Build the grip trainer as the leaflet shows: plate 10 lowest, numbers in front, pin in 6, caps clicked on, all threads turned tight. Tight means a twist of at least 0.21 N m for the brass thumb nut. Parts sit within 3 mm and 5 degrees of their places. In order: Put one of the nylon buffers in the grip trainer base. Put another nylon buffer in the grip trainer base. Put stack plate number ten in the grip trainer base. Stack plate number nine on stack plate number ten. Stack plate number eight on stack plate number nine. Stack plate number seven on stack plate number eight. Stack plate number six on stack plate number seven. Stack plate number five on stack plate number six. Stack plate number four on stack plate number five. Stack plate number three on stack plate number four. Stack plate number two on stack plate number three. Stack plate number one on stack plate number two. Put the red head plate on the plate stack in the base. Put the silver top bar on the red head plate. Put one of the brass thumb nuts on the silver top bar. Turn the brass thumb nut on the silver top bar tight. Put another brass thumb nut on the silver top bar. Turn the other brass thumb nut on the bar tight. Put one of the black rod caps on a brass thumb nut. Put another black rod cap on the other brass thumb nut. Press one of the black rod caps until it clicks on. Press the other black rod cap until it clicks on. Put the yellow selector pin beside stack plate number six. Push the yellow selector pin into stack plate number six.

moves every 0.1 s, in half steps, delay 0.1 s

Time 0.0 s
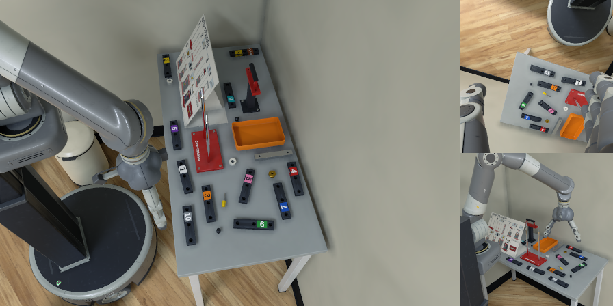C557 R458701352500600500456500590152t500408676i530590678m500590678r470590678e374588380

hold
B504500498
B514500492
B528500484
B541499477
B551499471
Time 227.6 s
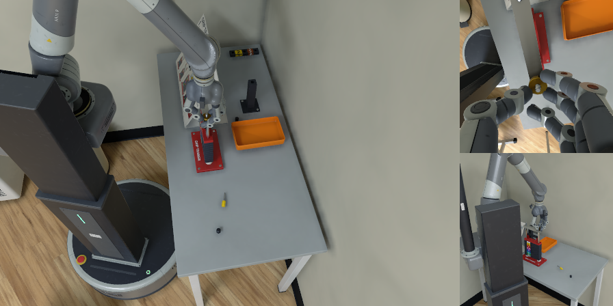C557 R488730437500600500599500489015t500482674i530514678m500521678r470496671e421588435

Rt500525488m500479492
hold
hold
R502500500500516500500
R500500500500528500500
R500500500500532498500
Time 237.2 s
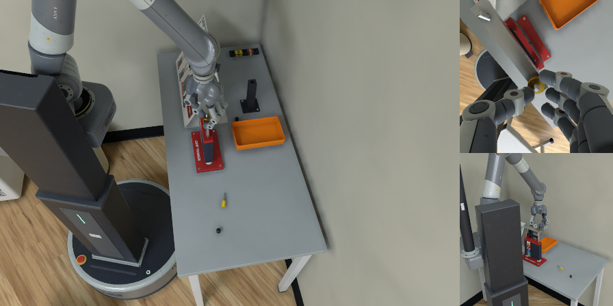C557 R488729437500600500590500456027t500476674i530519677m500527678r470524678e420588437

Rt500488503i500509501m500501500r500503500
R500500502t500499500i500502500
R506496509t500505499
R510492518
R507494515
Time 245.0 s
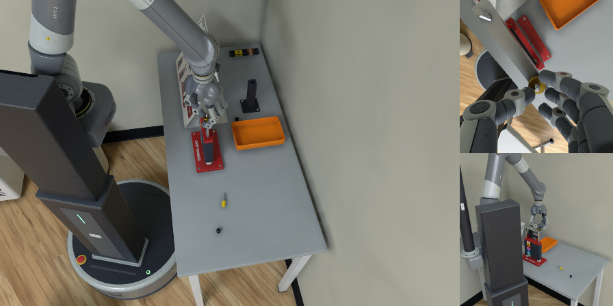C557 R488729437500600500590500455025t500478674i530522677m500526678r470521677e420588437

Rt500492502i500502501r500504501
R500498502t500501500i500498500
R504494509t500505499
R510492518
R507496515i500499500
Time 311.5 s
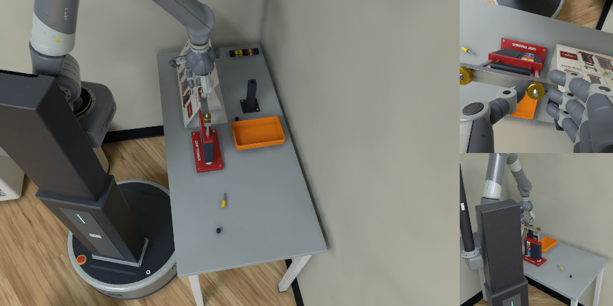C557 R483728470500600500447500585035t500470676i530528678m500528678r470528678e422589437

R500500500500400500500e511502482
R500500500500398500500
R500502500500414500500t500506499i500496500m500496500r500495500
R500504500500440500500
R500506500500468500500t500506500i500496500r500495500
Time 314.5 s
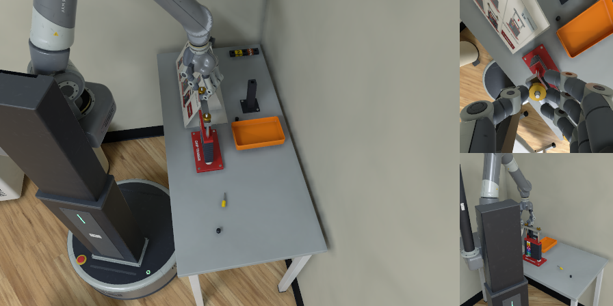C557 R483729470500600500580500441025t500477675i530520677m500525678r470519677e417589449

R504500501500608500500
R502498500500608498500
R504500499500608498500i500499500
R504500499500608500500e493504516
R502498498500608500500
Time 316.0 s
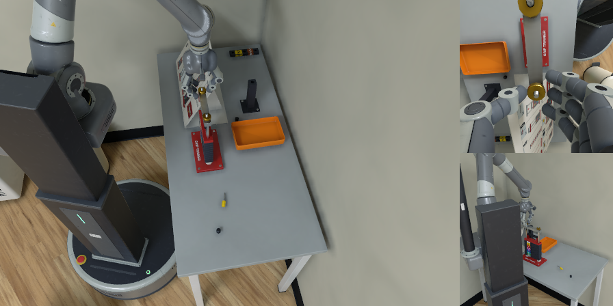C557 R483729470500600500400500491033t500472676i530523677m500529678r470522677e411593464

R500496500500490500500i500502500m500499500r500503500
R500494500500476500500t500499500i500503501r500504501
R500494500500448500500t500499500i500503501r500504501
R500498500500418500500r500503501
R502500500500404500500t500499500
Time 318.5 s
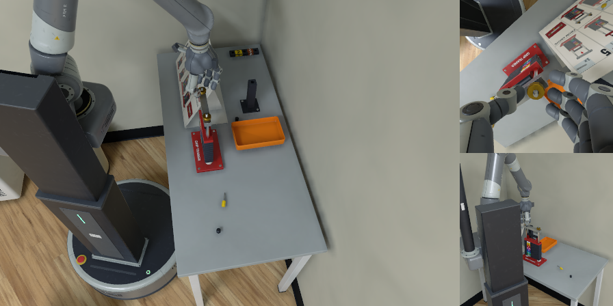C557 R483728470500600500530500595035t500470676i530528678m500528678r470528678e420589441

R500500500500400500500
R500500500500398500500
R500500500498398500500
R500500500498400500500
R500500500500400500500
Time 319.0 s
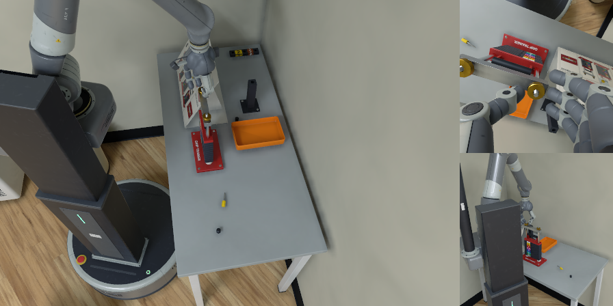C557 R483728470500600500438500579035t500470676i530528678m500528678r470528678e422589437

R500500500500398502500
R500500500500398500500t500501500m500499500e510502480
R500502500500416500500t500505500i500495500m500495500r500496500
R500506498500444500500
R500506500500470500500t500505500m500495500r500496500
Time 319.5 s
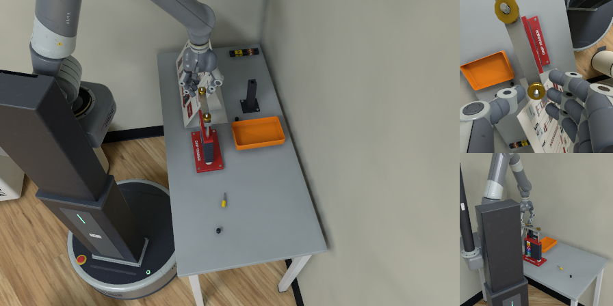C557 R483729469500600500400500508029t500473676i530525678m500525678r470525678e424589433

Rt500504500i500496500m500501500r500496500
Rt500501500i500499500m500499500r500501500
Rt500504499m500497499r500499500
Rt500506497i500499499m500495498r500499499
R498500500500526500500t500507497i500498499
R498500500500568500500t500508497i500497499m500494498r500497499
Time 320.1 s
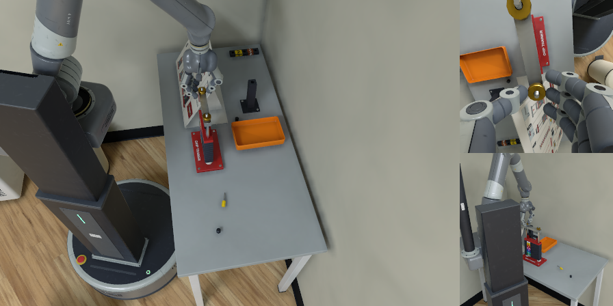C557 R483729469500600500400500506026t500475676i530521677m500524678r470523677e424589434

R498500500500594500500t500507498m500494499
R498500500500602500500
R498498500500604500500
R498498502500602500500
R498500502500602500500
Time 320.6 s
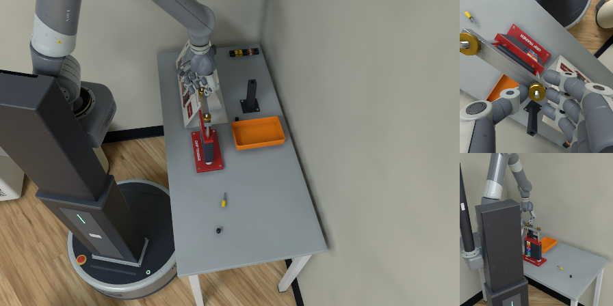C557 R483729469500600500443500582026t500475675i530519677m500524678r470521677e422589438

R498500502500602500500
R498500502500602500500
R498500502500602500500
R500498502500602500500
R500498502500602500500
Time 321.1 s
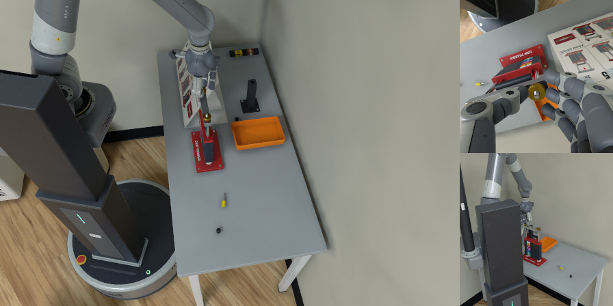C557 R483729469500600500536500593025t500475675i530519677m500524678r470520677e420589442

R500500502500602498500
R500500502500602498500
R500498502500602500500
R500500502500602500500
R500500502500600500500
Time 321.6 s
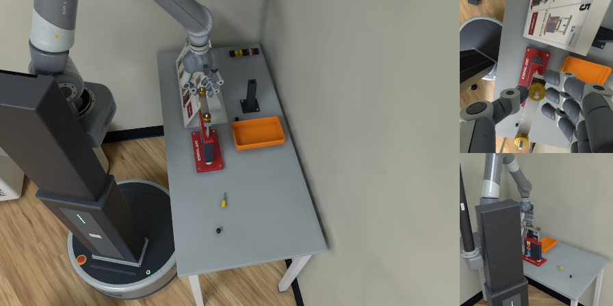C557 R483729469500600500598500521025t500475675i530519677m500524678r470520677e418589446

R502498502500602500500e496502509
R502500502500604500500
R502500500500606500500m500494498
R502500500500606500500
R502500500500606500500
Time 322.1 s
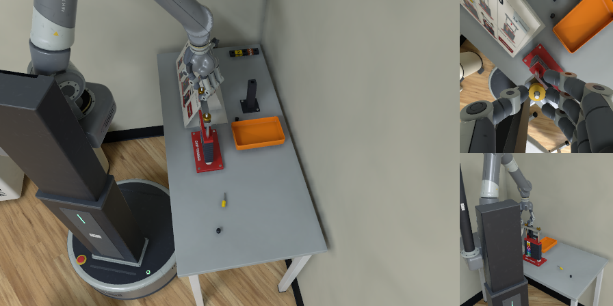C557 R483729470500600500571500429025t500476675i530519677m500524678r470520677e417590450

R502498500500606500500
R500498500500606500500
R500500500498608500500
R500500500498608500500
R500500500500606500500m500493498
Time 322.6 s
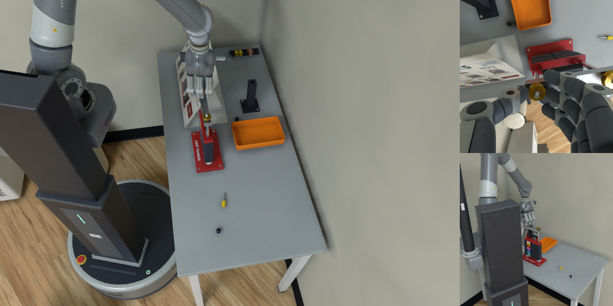C557 R483729470500600500475500403025t500476675i530519677m500524678r470520677e414591457

R500500498500604500500e490504520
R498498498498606500500t500505498m500494498
R498500500498606500500t500502499m500498499
R498500500500604500500t500499500i500501500m500501500r500501500
R498498498500570500500t500498500i500502500m500502500r500502500
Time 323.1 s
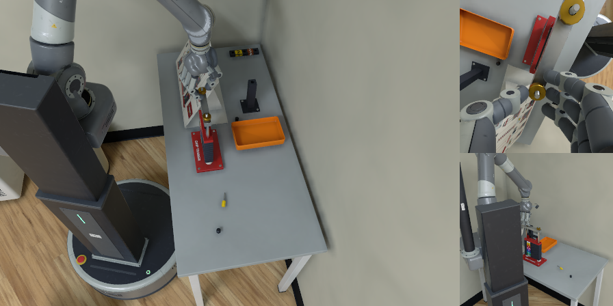C557 R483729470500600500405500470026t500475675i530519677m500525678r470520677e411593465

R500500498500526500500t500497500i500504500m500504500r500504500
R500500498t500497500i500504500m500504500
Rm500502500
Rt500498500i500503500r500502500
R500498500500486500500i500504501r500502501
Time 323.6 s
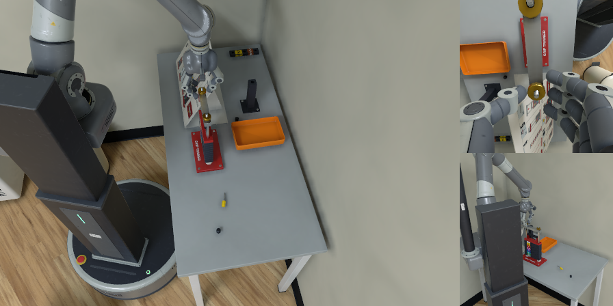C557 R483729470500600500400500491034t500472676i530523677m500529678r470524677e410594466

R500494500500470500500t500499500r500503501
R500494500500442500500t500499500i500503501
R500498500500416500500e512488467
R502500500500402500500t500499500
R502500500500398500500
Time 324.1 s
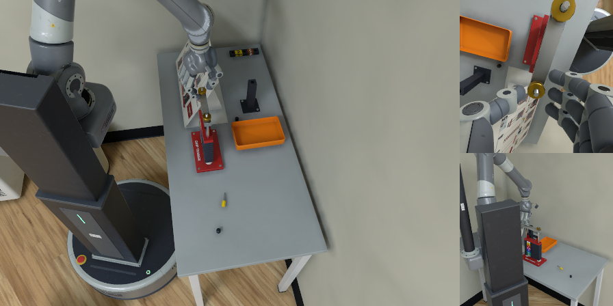C557 R483728470500600500418500442035t500470676i530527678m500529678r470527678e412591459

R498500500500400500500r500501500
R498500500500400500500
R500498500502398500500
R502498500502398500500
R500500500500400500500
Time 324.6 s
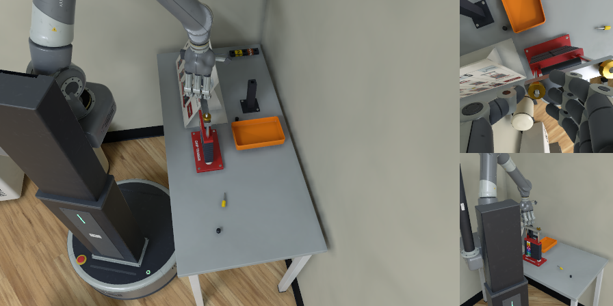C557 R483728470500600500503500400036t500470676i530527678m500529678r470528678e415590453

R498500500500400500500
R500500500500398500500
R500500500500398500500
R500500500500400500500
R500500500500400500500
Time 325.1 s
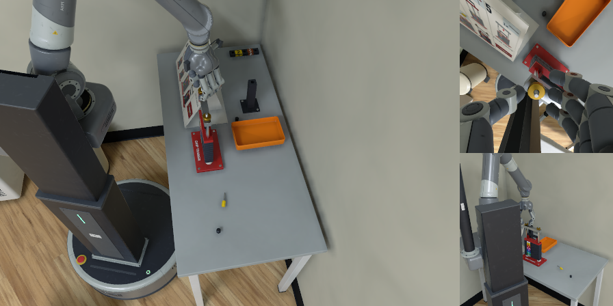C557 R483728470500600500585500447036t500470676i530528678m500529678r470528678e416589448

R500500500500400502500
R500500500500398502500
R500500500500398500500
R500498500500400500500
R500498500500400500500
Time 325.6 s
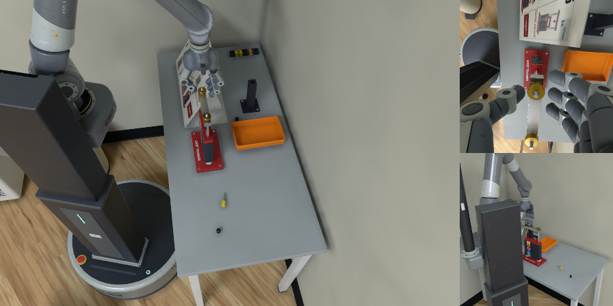C557 R483728470500600500591500541036t500470676i530528678m500529678r470528678e418589444

R500500500500398500500
R500500498500398500500e510500480
R500500498500400500500
R500500500500400500500
R500500502500398502500
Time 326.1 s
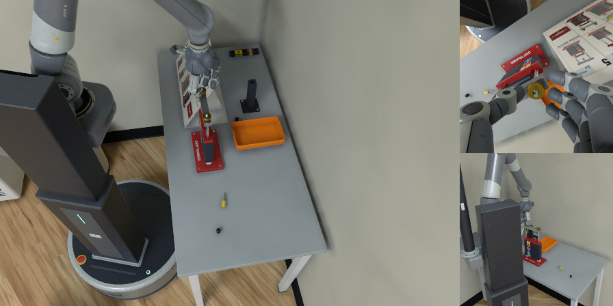C557 R483728469500600500517500598036t500470676i530528678m500529678r470528678e420589440

R500500500500398502500
R500500500500400500500
R500500500500400500500
R500500500500398500500
R500500500500398500500
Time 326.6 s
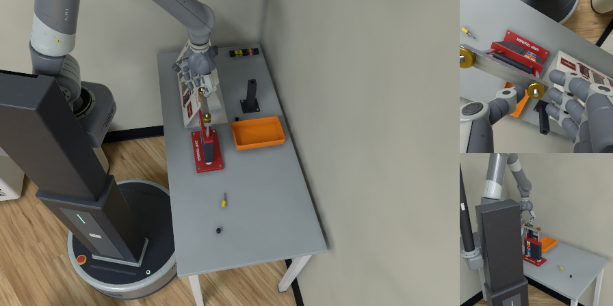C557 R483728470500600500428500569036t500470676i530528678m500529678r470528678e422589436

R500500498500402500500t500502500i500498500m500497500r500498500
R500502500500422500500t500505500i500495500m500495500r500496500
R500506500500448500500m500495500
R500506500500474500500t500505500i500495500m500495500r500496500
Rt500504500m500496500r500496500
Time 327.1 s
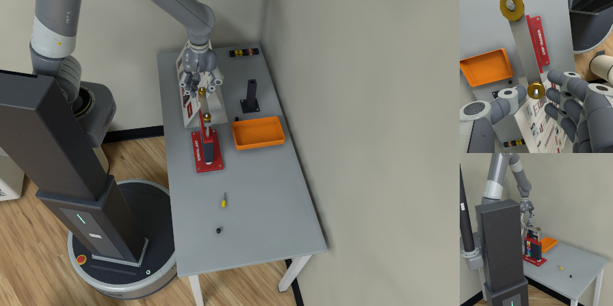C557 R483729470500600500400500505028t500474676i530523678m500525678r470525678e424589434

Rt500501500i500500499m500499500r500501500
Rt500504499i500499500m500497499r500500499
R500500500500502500500t500507497i500498499m500496498r500499499
R500500500500534500500
R500500500500576500500t500507498i500497500m500494499r500497500
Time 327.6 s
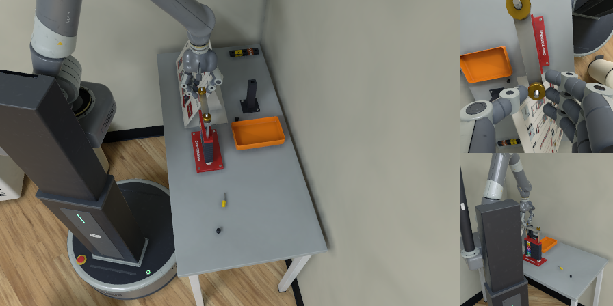C557 R483729470500600500401500514026t500475675i530520677m500524678r470522677e423589435

R498500500500598500500i500498500m500494499
R498500500500602500500
R498500500500602500500t500507498
R498500500500602500500m500494498
R498500500500602500500i500499500
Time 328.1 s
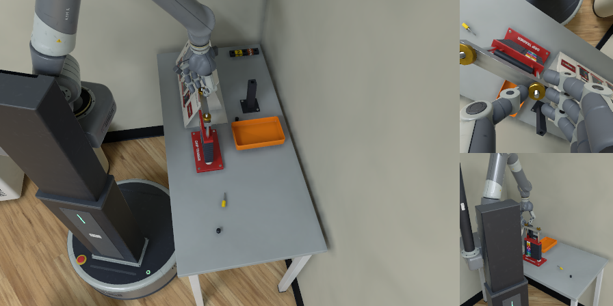C557 R483729469500600500455500589025t500476675i530519677m500524678r470520677e422589439

R498500502500600500500
R498500502500602500500
R498500502500602500500
R498500502500600500500
R500500502500600500500e495500507
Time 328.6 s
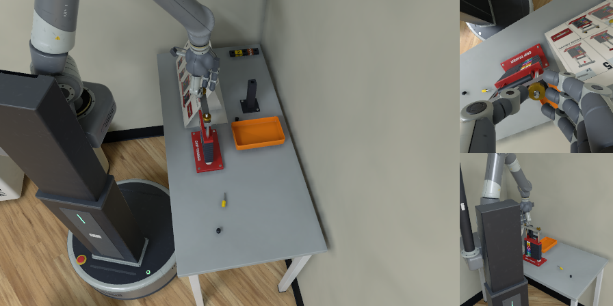C557 R483729469500600500549500587025t500476675i530518677m500524678r470520677e420589443

R500500502500602500500
R500500502500602500500
R500500502500600498500
R500500502500600498500
R500500502500602500500
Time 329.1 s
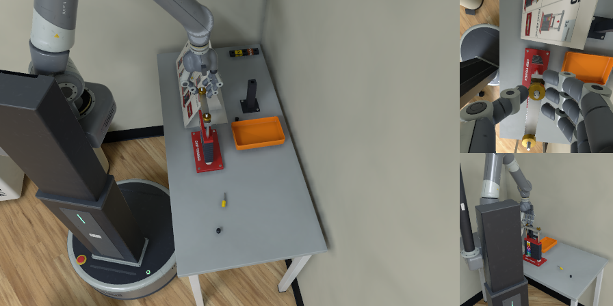C557 R483729469500600500600500508025t500476675i530518677m500524678r470520677e418589446

R502500502500604500500
R502500502500606500500
R502500502500606500500
R502500502500606498500
R502498500500606498500
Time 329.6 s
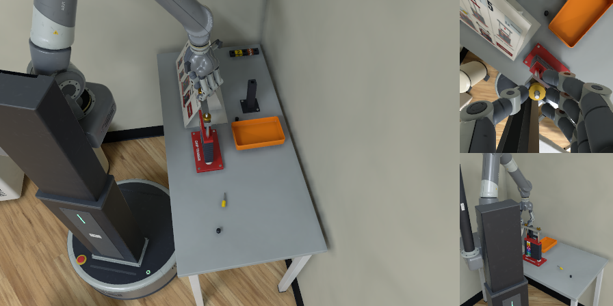C557 R483729470500600500559500420025t500476675i530518677m500524678r470520677e416590451

R502498500500606500500
R502500500500606500500e495502517
R500500500500606500500
R500500498500606500500
R500500500498606500500
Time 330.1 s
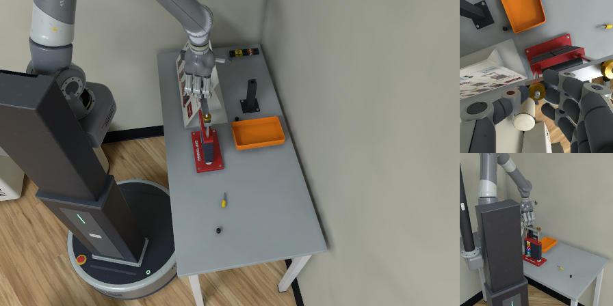C557 R483729470500600501462500408025t500476675i530518677m500525678r470520677e414591457

R500500500498606500500m500492498r500499500
R500500498500606500500t500505499m500494499
R498500498500606500500t500502500m500498500r500499500
R498500500498598500500t500499500i500501500m500501500r500501500e486510531
R498500500498560500500t500498500i500503500m500503500r500503500
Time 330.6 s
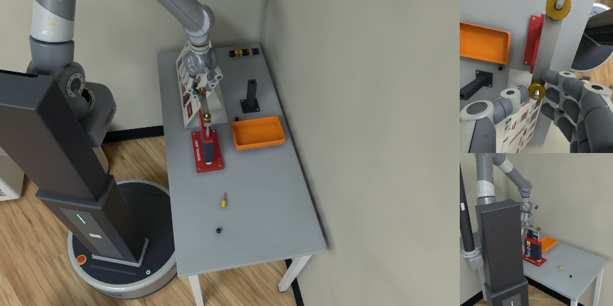C557 R483729470500600500402500482026t500475676i530518677m500525679r470519677e410593466

R500500498500520500500t500497499i500504500m500504499r500505500
Rt500496499i500505500m500504499r500505500
Rm500502500
R500500502500496500500t500498500i500505500r500503500
R500496500500484500500t500498501i500505501r500503501
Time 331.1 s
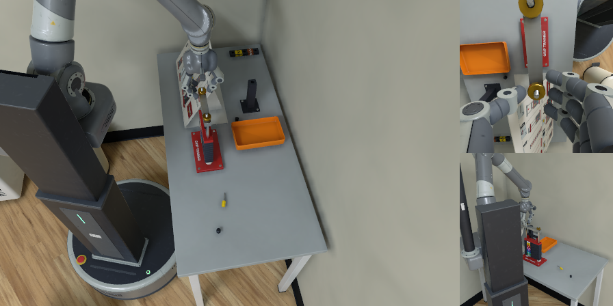C557 R483729470500600500400500490035t500471675i530524677m500529678r470525677e410594467

R500494500500466500500m500499500
R500496500500436500500r500502501
R500498500500410500500
R500498500500400500500i500501500
R500500498500398500500
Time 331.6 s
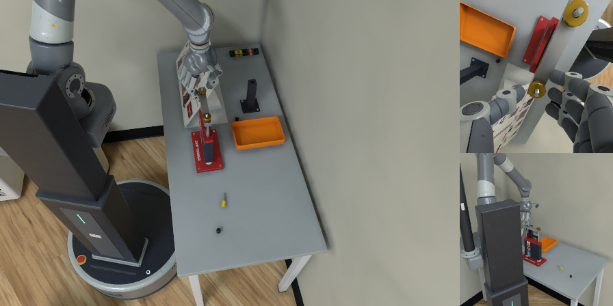C557 R483728470500600500427500431036t500470676i530527678m500528678r470527678e412591460

R500500500500398500500
R500500500500398500500
R500500500500398500500
R500500500500398500500
R500500500500398502500
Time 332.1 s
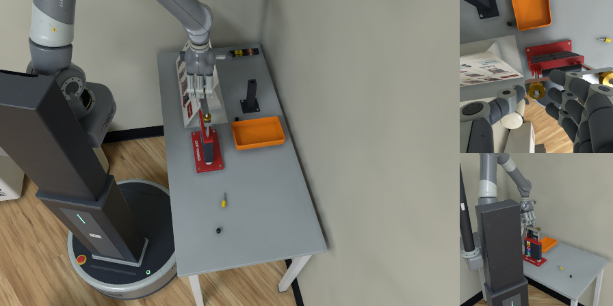C557 R483728470500600500518499402036t500470676i530528678m500528678r470527678e414590454

R500500500500398502500
R500498500502398500500
R498498500502398500500
R498500498500398500500
R500500500500398500500
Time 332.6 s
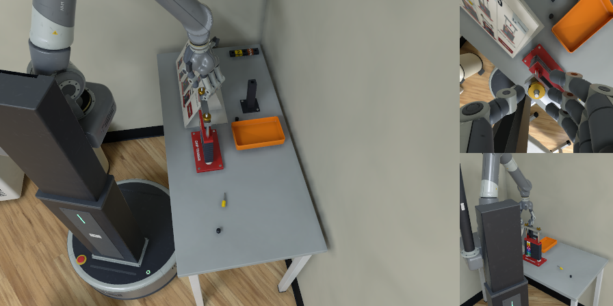C557 R483728470500600500592500461036t500470676i530528678m500528678r470527678e416589449

R502500500500398500500
R500500500500398500500
R500500500500398500500
R500500500500398500500
R500500500500398500500
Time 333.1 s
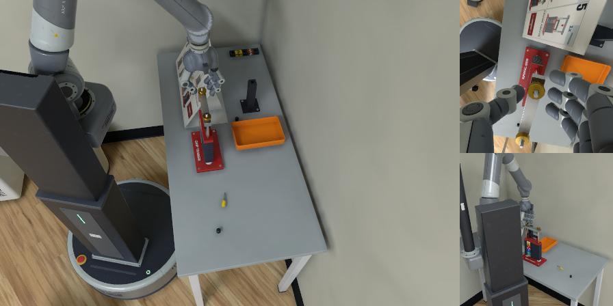C557 R483728470500600500583500555036t500470676i530528678m500528678r470527678e418589444

R500500500500398502500
R500500500500398500500
R500500500500398500500e508500480
R500498498500398500500
R500498500500400500500
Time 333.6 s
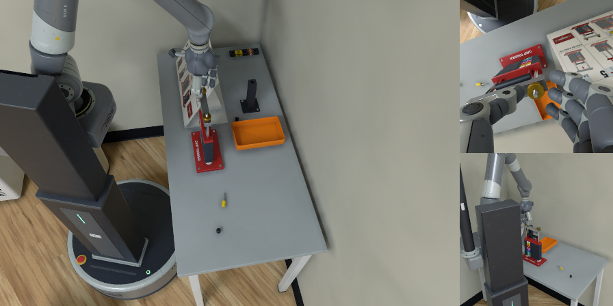C557 R483728469500600500499500600036t500470676i530528678m500528678r470527678e420589440

R500500502500398500500
R500502500500398500500
R500500500500398500500
R500500500500398500500
R500500500500398500500
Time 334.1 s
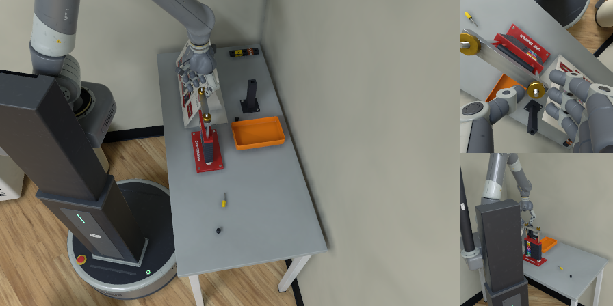C557 R483728470500600500416500555036t500470676i530528678m500528678r470527678e422589436

R500500500500402500500t500505500i500496500m500495500r500496500
R500502500500426500500i500495500m500494500r500495500
R500506500500454500500t500505500i500495500m500494500r500495500
R498506500500478500500t500502500i500499500m500499500r500499500
Rt500502499m500499499
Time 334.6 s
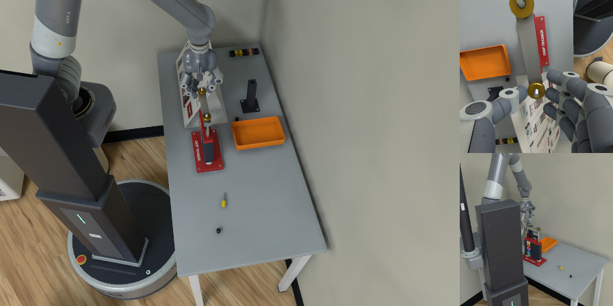C557 R483729470500600500400500498027t500474676i530523678m500524679r470523678e423589434

Rt500505498i500499499m500497498r500499499
Rt500507498i500497499m500495499r500497499
R500500500
Rm500495499
R500500498500524500500t500507498i500498499m500494498r500498499
R500500498500564500500i500498500m500493498r500498500
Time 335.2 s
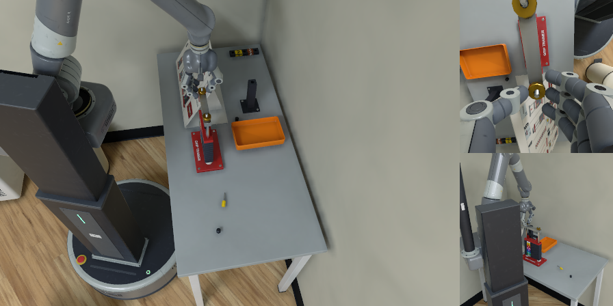C557 R483729470500600500400500501025t500476675i530521677m500524678r470521677e423589435

R498500500500590500500
R498500500500600500500
R498500500500600500500
R498500500500600500500
R498500500500600500500
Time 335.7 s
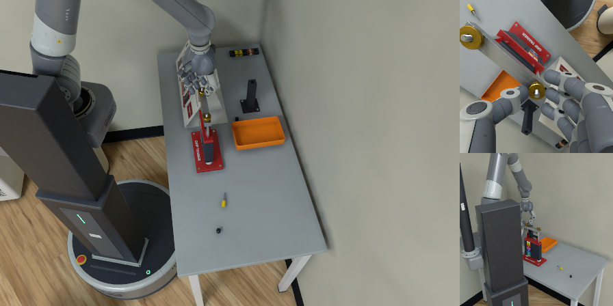C557 R483729469500600500436500577025t500476675i530520677m500524678r470519677e422589439

R498500500500600500500
R498500502500600500500
R498500502500600500500
R498500502500600500500t500503499m500497499
R498500502500598500500t500499500m500501500
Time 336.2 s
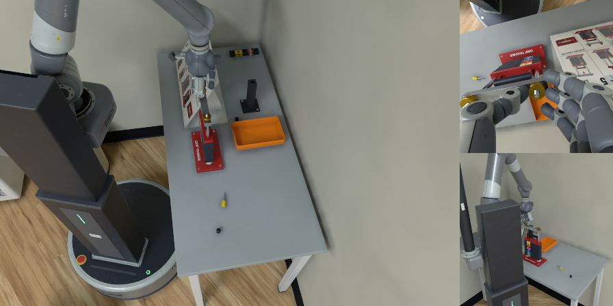C557 R483729469500600500527500596025t500476675i530519677m500524678r470519677e420589443

R498500502500576500500t500498500i500502500m500502500r500502500
R500500502500536500500t500497500i500503500m500503500r500503500
R500500502t500498500m500502500
Rm500501500
Rm500499500
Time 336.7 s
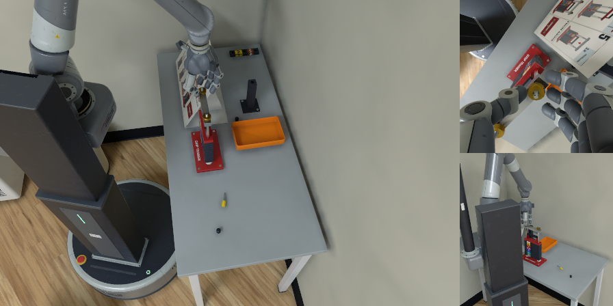C557 R483729470500600500566500576031t500473676i530522677m500527678r470522677e419589444

R505502495m500499500
R514504487e513502491
R516504487
Ri500502500r500502500
Rr500503500
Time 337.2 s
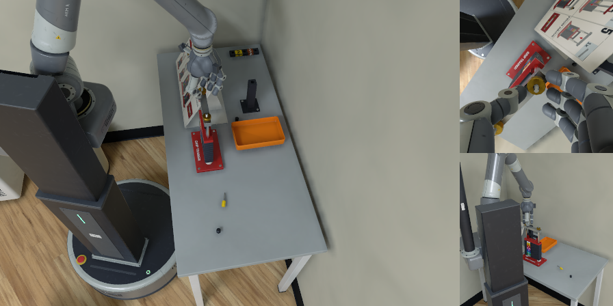C557 R486730468500600500565500576030t500473676i530523677m500526678r470522677e421590443

hold
Rt500504500i500497501m500494500r500497501
Rr500497501
Rm500494500r500497501
R500500500t500504500i500495500m500494500r500495500
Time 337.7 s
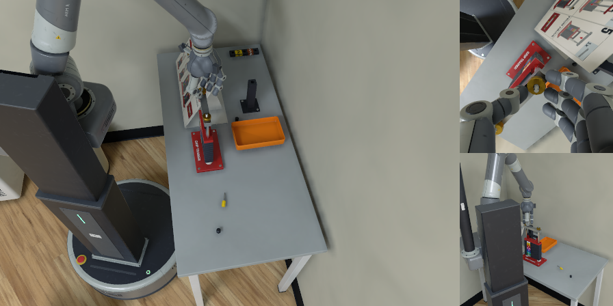C557 R485730468500600500565500576022t500476676i530521678m500521679r470522678e421590443

Rt500499501i500495500m500499500r500495500
Rt500499500i500495500r500495500
Ri500495500r500495500
Ri500501500r500495500
Rm500499499r500495500
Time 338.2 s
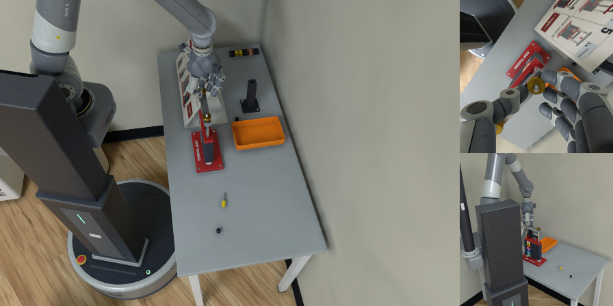C557 R486730468500600500565500576023t500475676i530516678m500521679r470515678e421590443

Ri500502500r500495500
Rr500495500
Ri500499500r500499500
Rt500511496i500494498m500493498r500495497
Rt500522491i500488496m500487496r500490495
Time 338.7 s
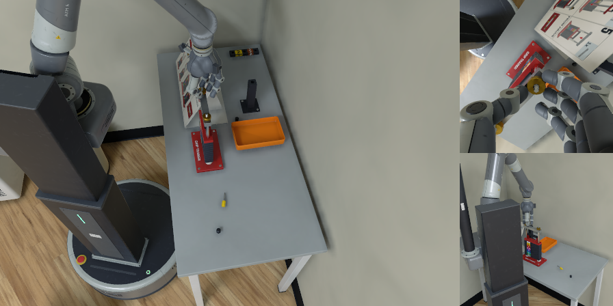C557 R486730468500600500565500576021t500476675i530516678m500520678r470509678e421590443

Rt500530486i500484493m500483493r500486493
Rt500527487m500483493
R500500500500508500500t500526488i500484494m500481493
R500500500500524500500
R498498500500534500500r500499500
